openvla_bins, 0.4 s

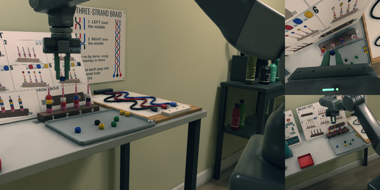R -261 -62 908, -3 98 20, 90 -6 42, 16. Camera 272, 3 -98 -20

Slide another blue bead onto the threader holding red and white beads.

128 155 133 128 128 128 29
